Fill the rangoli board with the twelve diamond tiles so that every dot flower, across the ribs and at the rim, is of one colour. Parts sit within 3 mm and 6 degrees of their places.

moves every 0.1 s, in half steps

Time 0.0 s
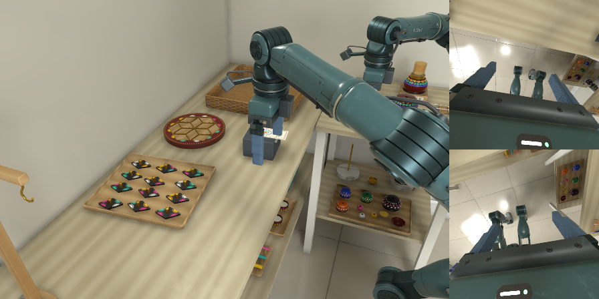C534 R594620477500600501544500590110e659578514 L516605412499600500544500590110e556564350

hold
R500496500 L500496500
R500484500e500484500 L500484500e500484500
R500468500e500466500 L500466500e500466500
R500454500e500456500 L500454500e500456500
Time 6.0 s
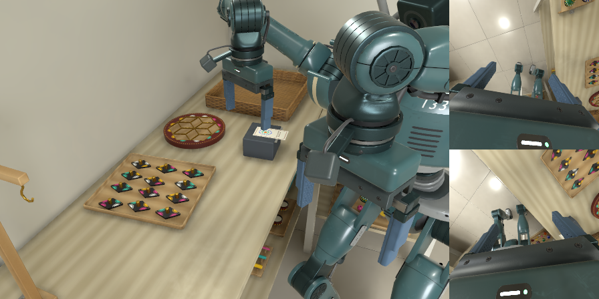C534 R507595429499600500440500580110e505553504 L530580329499600500439500580110e603539337

B504494517
B504494517
B504494518
B504494517
B504494517
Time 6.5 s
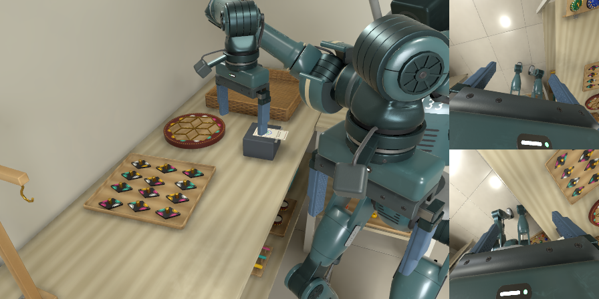C534 R504595423499600500435500576110e497553498 L533580326499600500434500575110e606539338

B504495517
B504495516
B504495515
B503495514
B503495513
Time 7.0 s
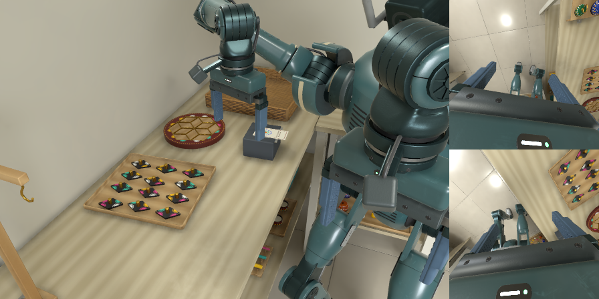C534 R502595418500600500430500572110e490553492 L537580322500600499430500571110e608539339

B503496513
B503496512
B502496510
B502497509
B502498508
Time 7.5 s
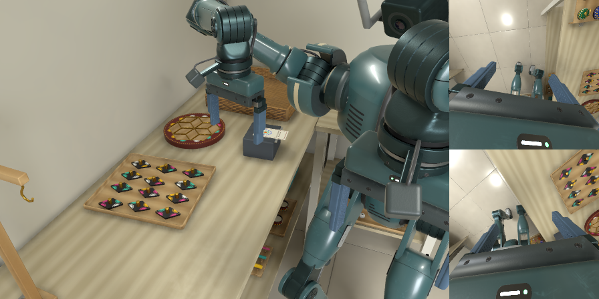C534 R501595415500600500428500569110e486553487 L539580320500600499427500568110e610539339

B501498506
B501498505
hold
B501499502
hold
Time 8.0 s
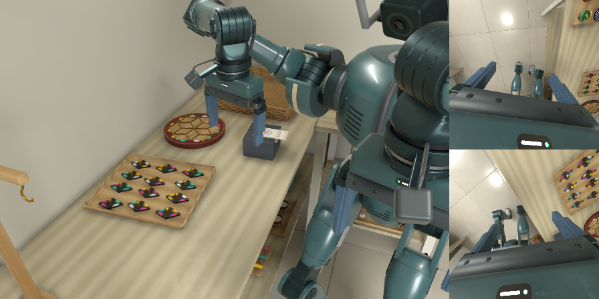C534 R500595413499600500427500568110e484553486 L540580319500600499426500567110e611539340

hold
hold
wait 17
R498500498
R490500494498502498500
R475500487493508495500
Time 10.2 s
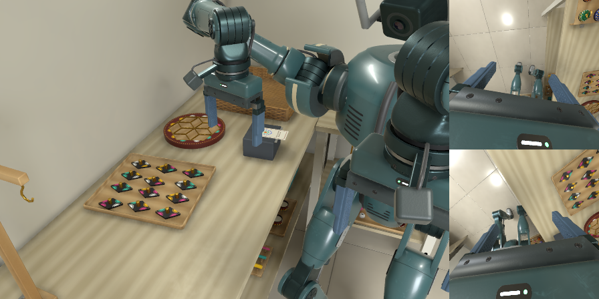C534 R499595413500600499427500568110e483553485 L540580319500600499426500567110e611539340

R454502480490514494500e486526501
R431506475488518492500e480538500
R408514474483524489500e479548505
R385524481483532489500e479552509
R362536496486540491500e480560513
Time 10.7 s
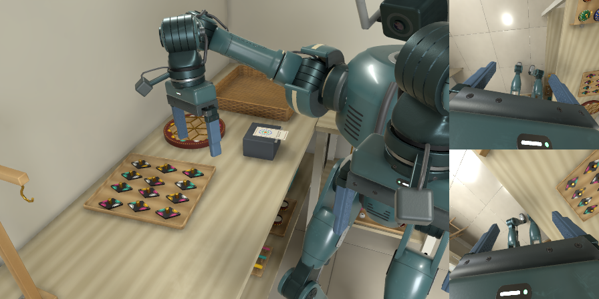C534 R478598406507599486443516581110e479564486 L540580319499600499426500567110e611540340

R344554519488546490500e481566517
R332572548492550494500e487566525
R332588581499554496500e495564532
R339602614505556497500e500564535
R356608643512556497500e504556536
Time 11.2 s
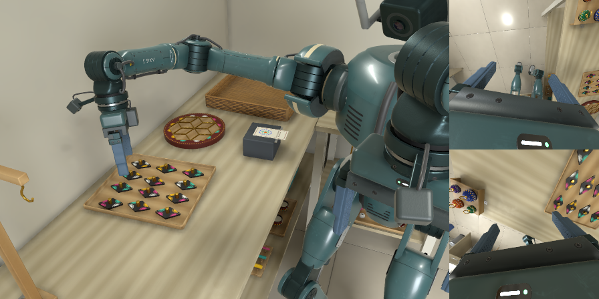C534 R434618422505597478487523597110e475582493 L540580319500600499426500567110e611539340

R379606665516554498500e509548539
R406598673518550500500e508538535
R432586673520544500500e512528536
R456568658521536501500e509524533
R472548631518528500500e508516525
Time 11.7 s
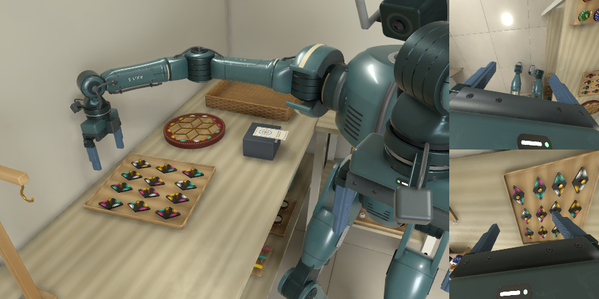C534 R410643466500600493531507595110e478591502 L540580319499600499426500567110e611540340

R485532596515520501500e507510515
R492518557508512500500e504504507
R499508523e502502502
R501500504e500500502
R500498500502500502500e502502500
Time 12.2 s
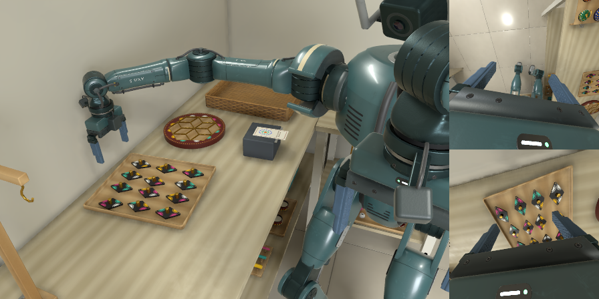C534 R408648480500600499540501592110e479593504 L540580320500600499426500567110e611539340

hold
R500500498500500500460
R499504496500500500460
R499506494500500500460
R500514492500500500460
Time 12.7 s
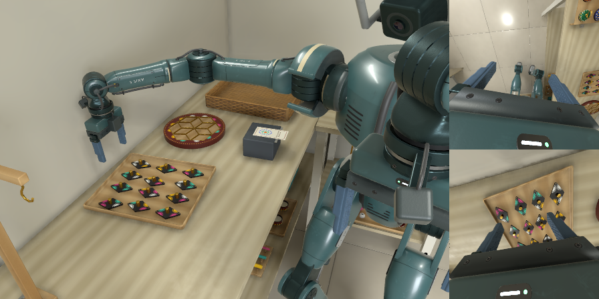C534 R407648479500600500540500592086e479593504 L540580319500600499426500567110e611539340

R500524492500500500460
R498534492500500500460
R499542494500500500460
R499550494500500500465
R500554498
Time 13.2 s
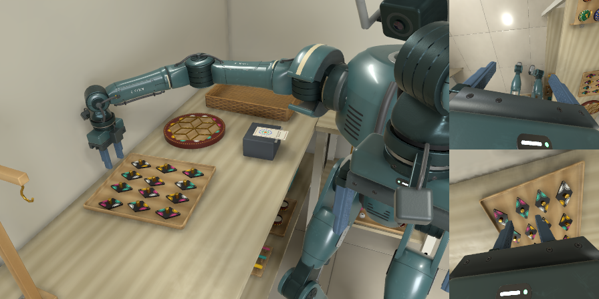C534 R407658477500600500540500592041e478596502 L540580319500600499426500567110e611539340

R500552498
R500544498
R500536500
R500526502
R500518500
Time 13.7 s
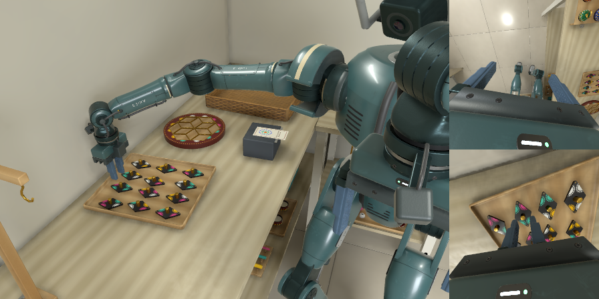C534 R407670477500600500540500591024e478599500 L540580319500600499426500567110e611539340

R500510500
R500506500
hold
hold
hold
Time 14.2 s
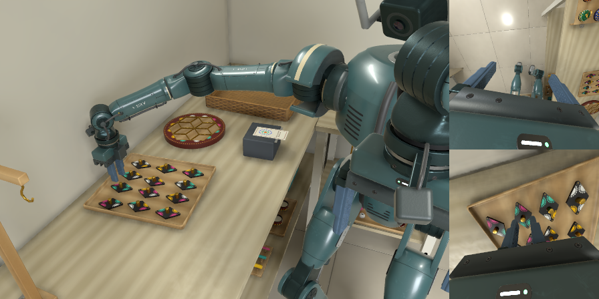C534 R407672477500600500540500591024e477600499 L540580319500600499426500567110e611539340

R501510496
R501522494
R499528494
R500528498
R500520500
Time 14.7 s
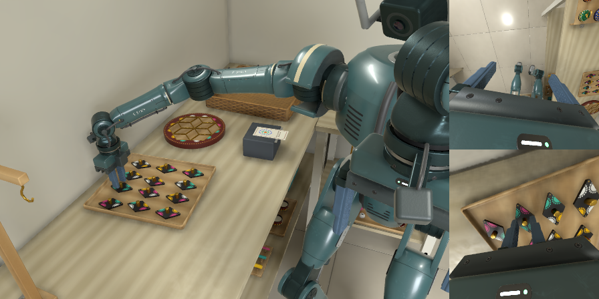C534 R407678476500600500541500591024e477602497 L540580319500600499426500567110e611539340

R500512500
hold
R500502500
R500500500502500500476
hold
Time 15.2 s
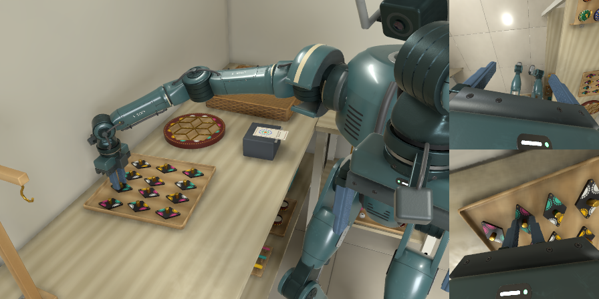C534 R407679476500600501540499591018e477603496 L540580319500600499426500567110e611539340

hold
hold
hold
hold
R500486502
R506468507498504500500
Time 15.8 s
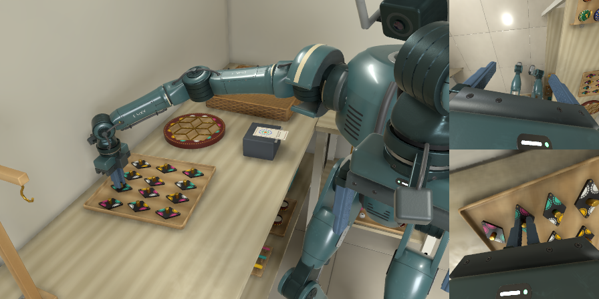C534 R407678476500600501540499591011e477603497 L540580319500600499426500567110e611539340

R527456529498516502500
R549450555500528502500
R569456577500538500500
R581468588500544500500
R589480595500548500500
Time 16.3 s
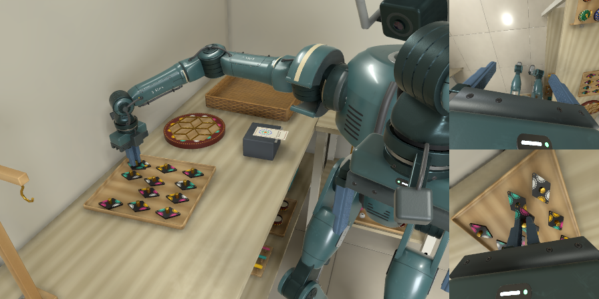C534 R422667492499600501564500577011e490593520 L540580319500600500426500567110e611539340

R589486597500550500500e582468584
R587494597500550500500
R590498599500550498500
R589498597500548498500
R590498599500548500500e594474544
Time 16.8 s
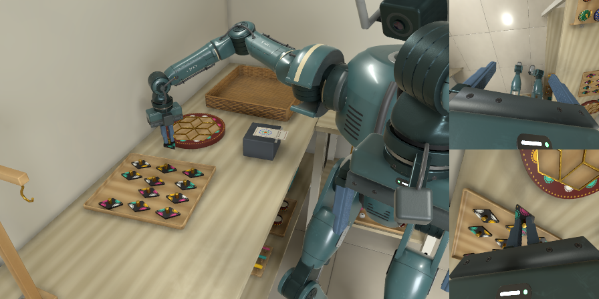C534 R446665519500600501592500539011e514583539 L540580319500600500426500567110e611539340

R589498597500548502500e594478536
R587498595500548500500e590478527
R589498597500548500500e588478519
R587498595500548500500e581482513
R581498588500544500500e576486508
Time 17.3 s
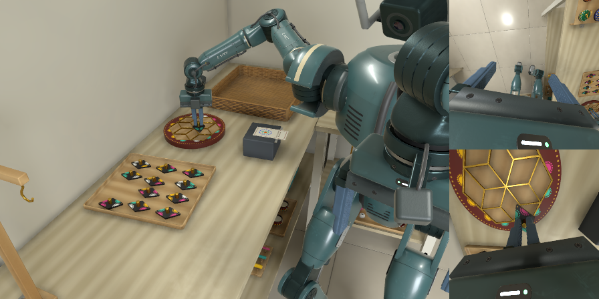C534 R470665545500600500600500493011e539578546 L540580319500600499426500567110e611540340

R570498574502538500500e558490503
R551500554502528500500e541496501
R530504534500516500500
R512510516500508500500
R503514505
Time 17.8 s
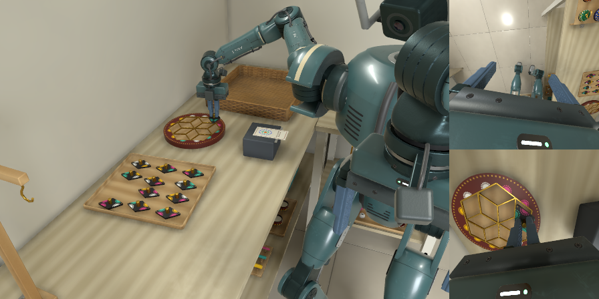C534 R482666558500600500596500471011e549577547 L540580319500600499426500567110e611540340

R500516500
R500514500
R500510500
R500508500
R500506498
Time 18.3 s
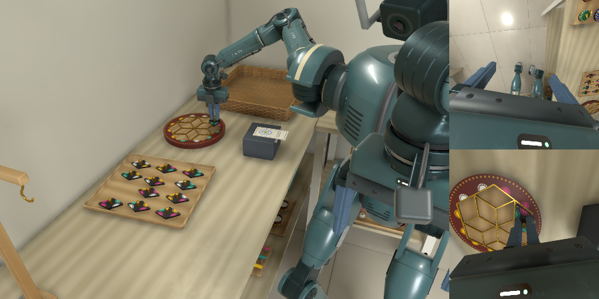C534 R482669558500600500596500471011e548578547 L540580319500600499426500567110e611540340

R498504498
hold
R500500500
hold
hold
R498508498498498500500
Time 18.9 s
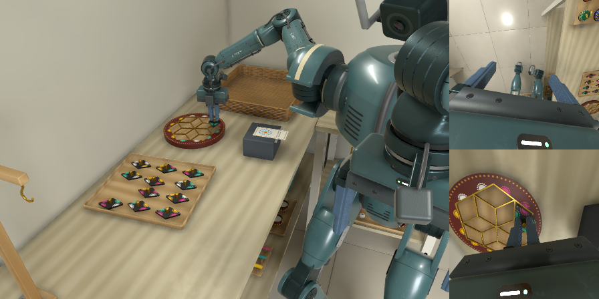C534 R482670558500600500596500471011e548579547 L540580319500600499426500567110e611540340

R496516499
R494520499498498500500
R496520499
R498518498
R500516500
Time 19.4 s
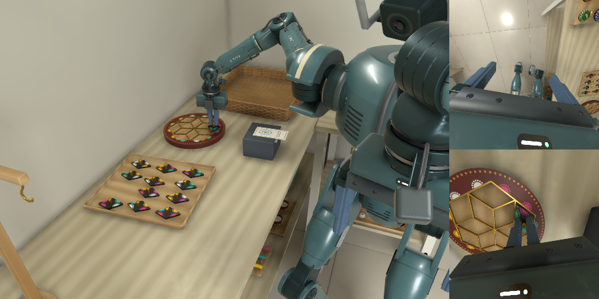C534 R481675558500600499596500472011e545581547 L540580319500600499426500567110e611540340

R500514500
R500512500
hold
hold
R500502500498500500513
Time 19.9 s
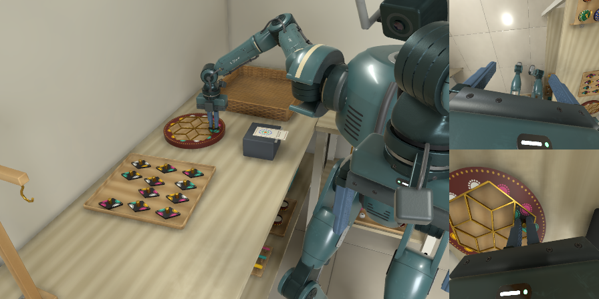C534 R481677558500600499596500472011e545583547 L540580319500600499426500567110e611540340

hold
R500500500
hold
R500496500
R500486500
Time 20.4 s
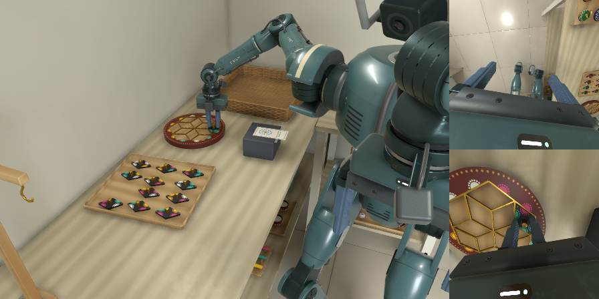C534 R481677558499600498596500472024e545583547 L540580319500600499426500567110e611540340

R499474494
R491464469e510482498
R482460438
R473468410
R469482390
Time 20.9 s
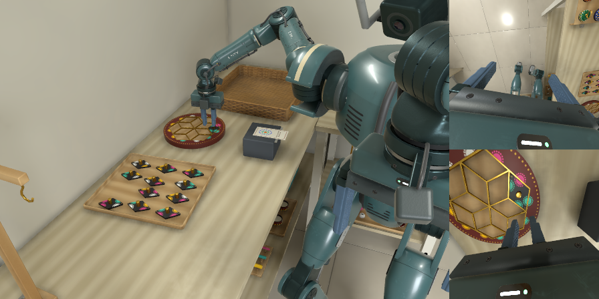C534 R477668542500600498596500472024e544577546 L540580319500600499426500567110e611539340

R465492381500500502500e457488493
R467498380e449502493
R467500382e441508491
R467502382e431514487
R467504382e424520482
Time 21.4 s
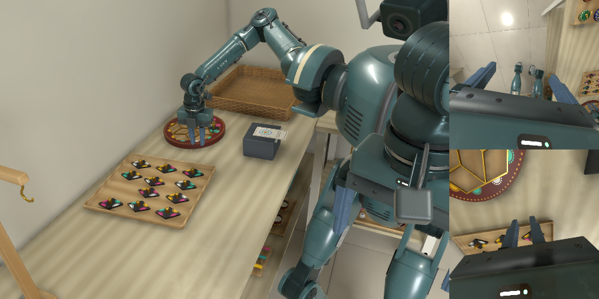C534 R468667510499600499596500472024e529577544 L540580319500600499426500567110e611539340

R465502381e421524477
R465502381e418530471
R470506384
R473510397
R477514417
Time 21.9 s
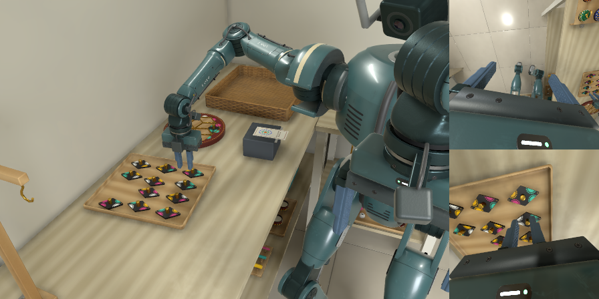C534 R460668480500600499596500472024e507584535 L540580319500600499426500567110e611539340

R485518452
R496520484
R500514500
R500504500
R500500500
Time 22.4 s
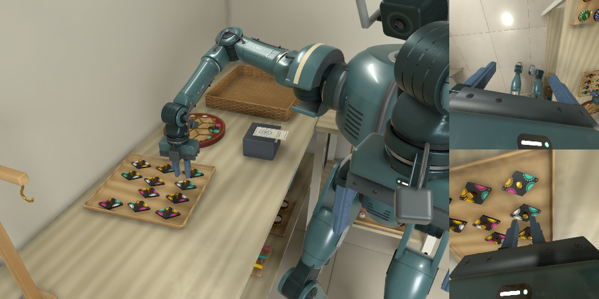C534 R459672475500600499596500472024e501587531 L540580319500600499426500567110e611539340

hold
hold
R502504502
R505510503
R505516505
R505522505
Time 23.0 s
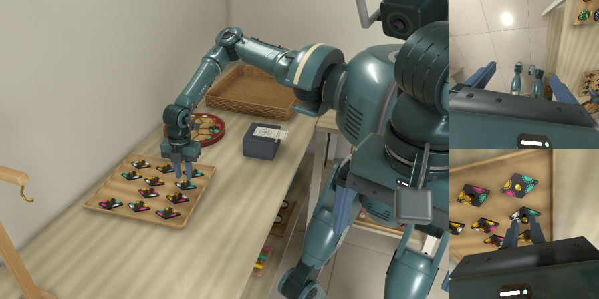C534 R460674476499600499596500472024e501587532 L540580319500600499426500567110e611539340

R502524502
R500524500
R500518500
R500512500
hold
